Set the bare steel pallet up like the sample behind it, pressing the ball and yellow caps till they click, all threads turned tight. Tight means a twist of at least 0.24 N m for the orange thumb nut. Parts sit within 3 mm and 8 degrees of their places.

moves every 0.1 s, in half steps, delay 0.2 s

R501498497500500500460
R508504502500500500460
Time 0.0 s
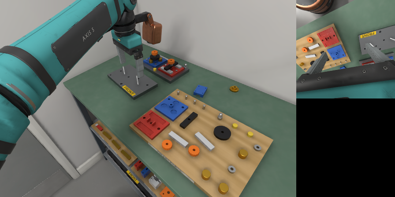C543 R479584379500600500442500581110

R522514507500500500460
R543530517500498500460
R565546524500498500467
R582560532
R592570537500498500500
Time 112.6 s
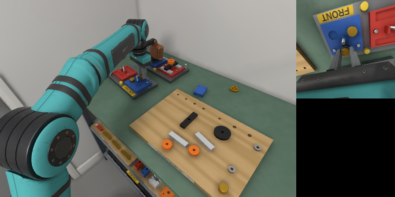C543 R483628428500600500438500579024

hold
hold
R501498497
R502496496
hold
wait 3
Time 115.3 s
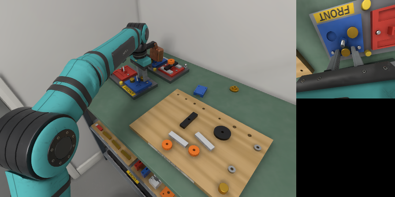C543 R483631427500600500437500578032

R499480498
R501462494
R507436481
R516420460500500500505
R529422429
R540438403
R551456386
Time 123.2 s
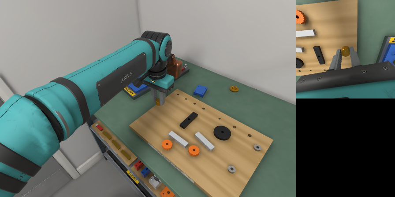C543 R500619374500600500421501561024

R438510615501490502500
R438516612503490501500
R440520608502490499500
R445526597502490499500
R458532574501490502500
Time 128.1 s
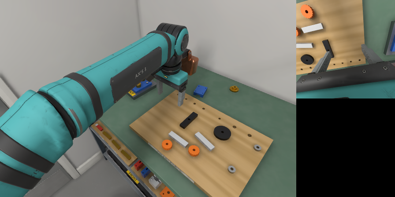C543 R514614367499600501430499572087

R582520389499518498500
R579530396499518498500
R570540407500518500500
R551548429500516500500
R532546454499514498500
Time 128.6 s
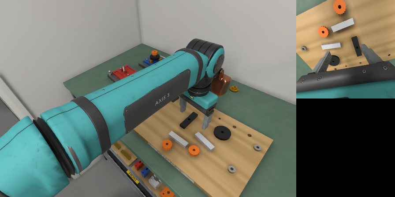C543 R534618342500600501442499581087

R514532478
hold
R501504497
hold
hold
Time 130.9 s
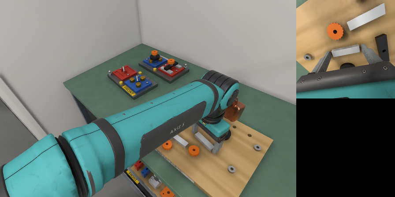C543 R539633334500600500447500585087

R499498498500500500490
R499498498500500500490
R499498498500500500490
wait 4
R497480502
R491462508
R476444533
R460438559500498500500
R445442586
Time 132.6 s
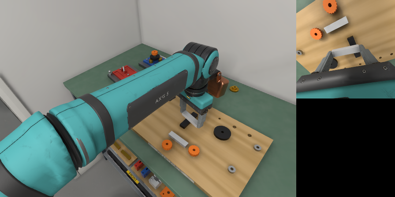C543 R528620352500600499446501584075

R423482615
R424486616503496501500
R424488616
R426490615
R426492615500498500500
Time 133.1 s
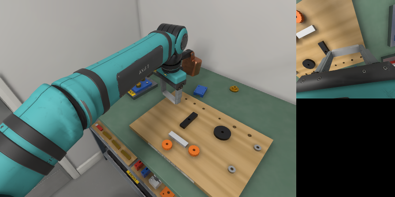C543 R512616378500600499444501583075

R426496615500496500500
R424498616
R425500614501496502500
R425502614
R425506614
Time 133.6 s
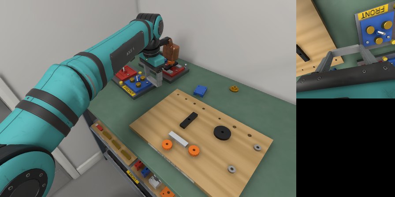C543 R496615403501600499442501581075

R425510614501498502500
R426514615
R428518614503496501500
R426524613
R431534605500496500500
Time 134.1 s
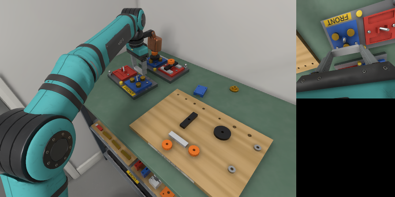C543 R478617431500600500440500580075

R437542593
R453548570500496500500
R470544542
R486528519
hold
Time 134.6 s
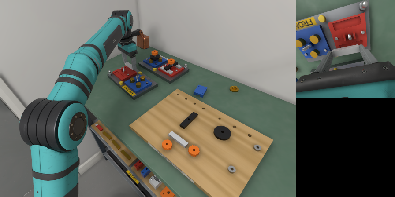C543 R465626452500600499438501578075

hold
R499498498
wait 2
R501500497
R501502497
R501508497
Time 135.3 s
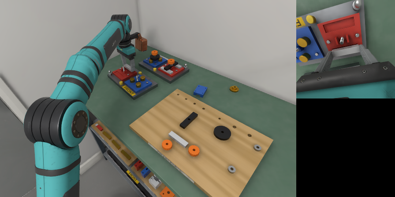C543 R463629453500600500438500578075

R501510497
R501508497
hold
hold
hold
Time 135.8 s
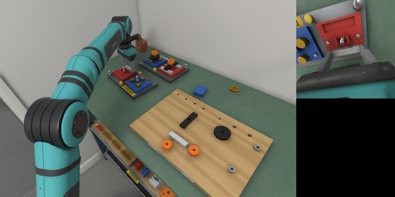C543 R464631453500600500438500578075

hold
R501498497
hold
hold
R499498496500500500510
R499498496500500500508
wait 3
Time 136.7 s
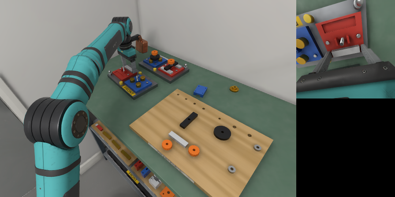C543 R464632453500600500437500578083

R501496497
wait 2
R499480496
R503460491500502500500
R513436469500510500500
R524426443500518500460
R537428412502528499460
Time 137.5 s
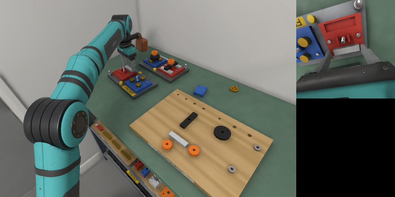C543 R464628452500600500438500578083

R545438392502536499460
R552454380500542500480
R556464375500544500500
R556474375500544500500
R556480373500544500500
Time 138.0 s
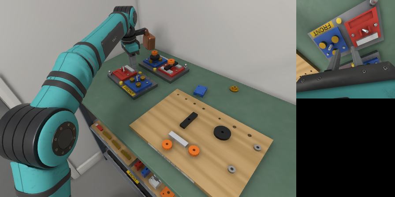C543 R473615433500600500459500591031

R556484373500544500500
R555488371500544500500
R557492370499542498500
R557496370499542498500
R558500371499542498500
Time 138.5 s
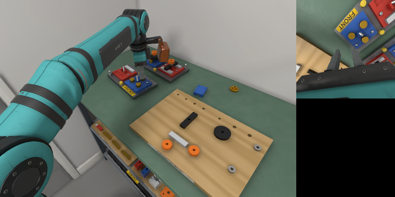C543 R486612406500600501491499600031

R558502371498544501500
R556506373498544501500
R556508373499544498500
R556512373499542498500
R556514373499542498500
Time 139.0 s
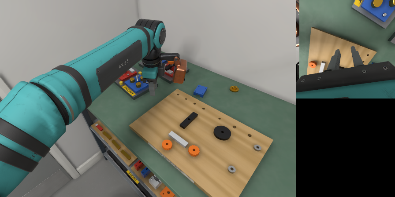C543 R500614376499600501526500596031

R556518373499544498500
R556524375499544498500
R554530379499544498500
R549536390500542500500
R537538415500538500500
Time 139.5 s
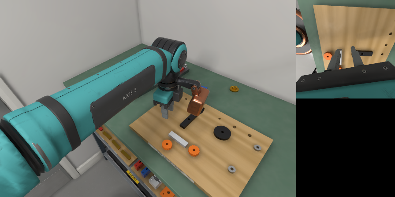C543 R512619349500600501556500583031

R524538443497530499500
R513526469497518499500
R505514487
hold
hold
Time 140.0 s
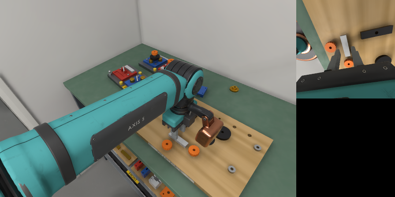C543 R517626337500600500571500570031

hold
hold
hold
R498498501
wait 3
R499512498
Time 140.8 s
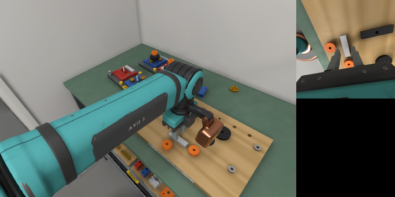C543 R517626338500600500572500570031

R499524498
R499532498
R499530498
R497524499
R499516498
R499508498
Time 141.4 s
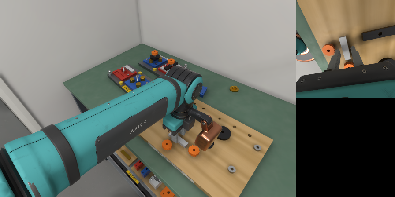C543 R517631338500600500572500570031

hold
hold
R499498498500500500469
hold
hold
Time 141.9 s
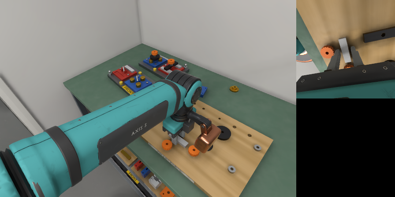C543 R517633338500600500572500570031

hold
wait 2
R495482503
R491466511
R475454534502502499500
R461450560
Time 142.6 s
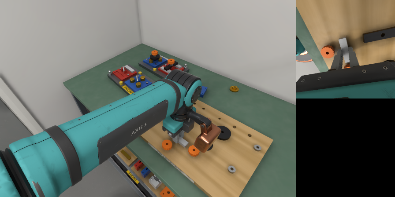C543 R517632338500600500572500570018

R446456585500502500500
R437460600500502500500
R430468608
R429472609501502502500
R427476610501502502500
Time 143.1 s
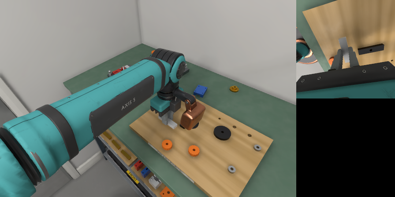C543 R507623353501600499573500569018

R427480610501504502500
R428484611
R428486611
R430488610501502502500
R429490609501504502500
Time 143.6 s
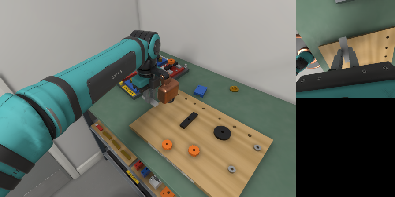C543 R492619377501600499574500567018

R430492610
R428494611
R428498611503502501500
R427500610
R427504610501504502500
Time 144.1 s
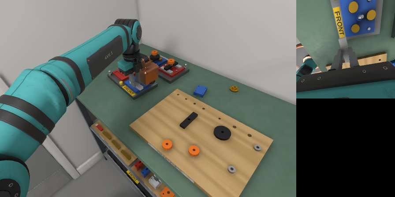C543 R475617404500600499575500566018

R430506610
R430514610500504500500
R430518608
R433528601
R441536591503502501500
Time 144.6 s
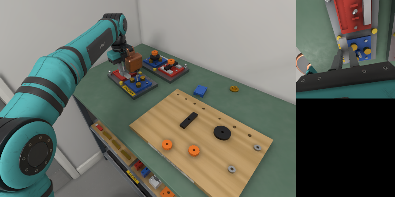C543 R459620429500600499577500564018

R457542565
R474542540501502502500
R487528516501502502500
hold
hold
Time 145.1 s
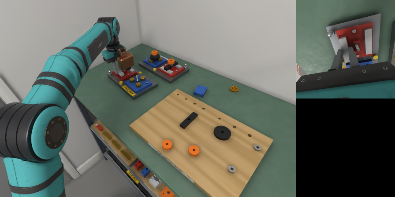C543 R451628442500600500578500563018

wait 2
R501500497
R501502497
R501508497
R499510498
R498508497
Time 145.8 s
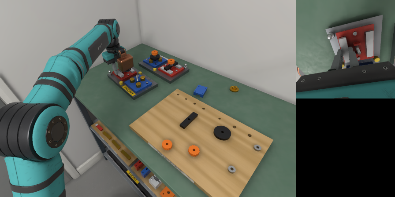C543 R450630443500600500578500563018

hold
hold
R501498497
hold
hold
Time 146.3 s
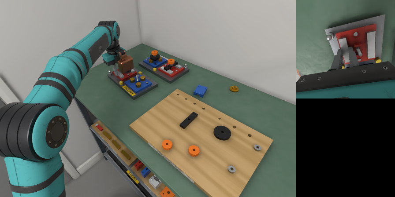C543 R450631442500600500578500563018

R501498497500498500510
R501498497500498500508
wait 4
R499496498
hold
hold
hold
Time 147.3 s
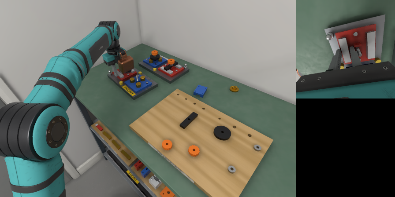C543 R451631442500600500577500563026

R499478496
R501460494
R510432486
R521416474500500500540
R542414452502498499540
R561424430500498500540
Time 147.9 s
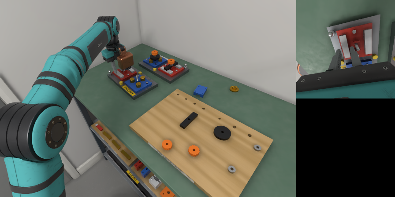C543 R452623441500600500577500563034

R579440413500498500540
R586456406500498500526
R589468403
R588476402
R590482401499498498500
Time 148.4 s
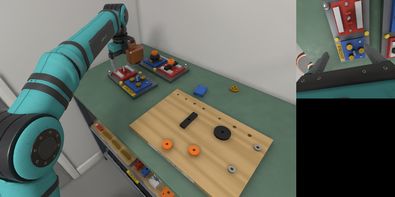C543 R468611424500600500576500564100

R590488401499496498500
R591492400
R590496401
R590500401500498500500
R590502401
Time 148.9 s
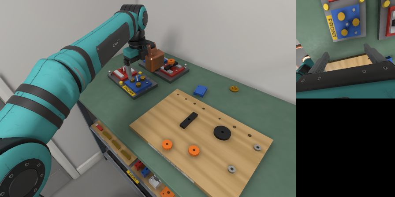C543 R486609405500600500575500566100

R591506400499496498500
R591510400
R591516402
R589520403500498500500
R588526405
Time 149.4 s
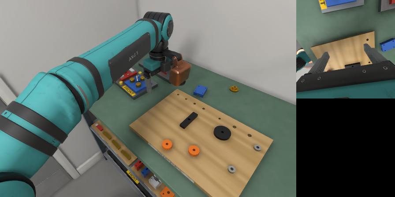C543 R505610384500600500574500568100

R585532404499496498500
R580542412
R573550422
R553552443500498500500
R532546462
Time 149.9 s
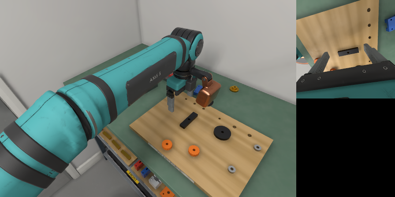C543 R524618365500600500572500569100

R514530481
hold
R501502497
hold
hold
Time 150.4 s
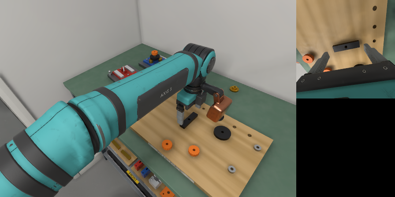C543 R530626359499600500572500570100

hold
R499514498
R500528500
R500538500
R499536498
R498526497
R499516498
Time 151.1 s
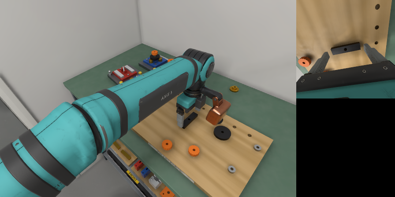C543 R530631359499600500572501570100

R499508498
hold
hold
R501498497502500499460
R501498497502500499460
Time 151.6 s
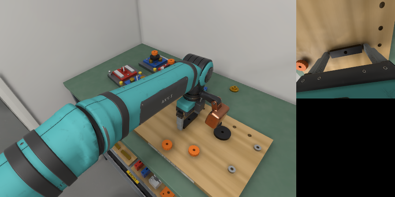C543 R530634359499600500572500570100

R501498497500500500460
R499498498500500500490
R499498498500500500490
R499498498500500500490
hold
hold
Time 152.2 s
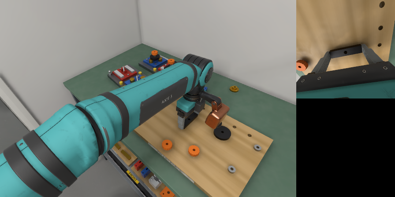C543 R530634359500600500572500570088

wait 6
R496484501
R490468510
R472452531
R452448554
R436448577500502500500
R424456590500502500500
R418462597500504500500
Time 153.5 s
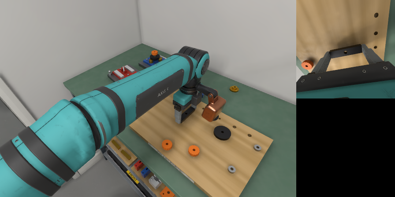C543 R526628364500600500572500569088

R415466599
R416470600
R416472600503502501500
R416478600503504501500
R416478600
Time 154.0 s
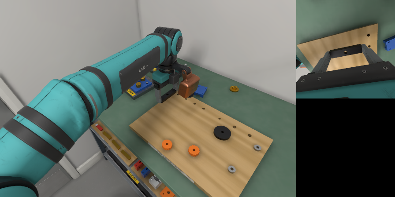C543 R507620386500600499573500568088

R416480600501504502500
R416482600
R414486602
R414488602501502502500
R414490602500504500500
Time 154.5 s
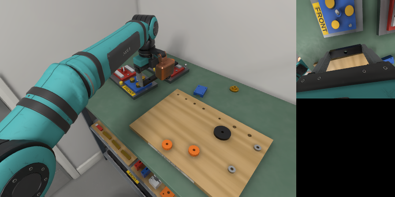C543 R491616407500600500575500566088

R414492602
R414494602
R416500600503502501500
R420508595501504502500
R424514588
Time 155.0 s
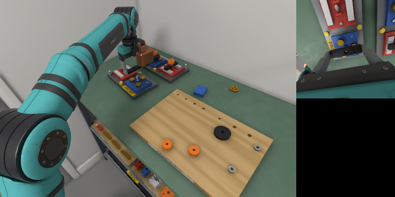C543 R471615431501600499576500565088

R441522566
R460526544503502501500
R480518521503502501500
hold
hold
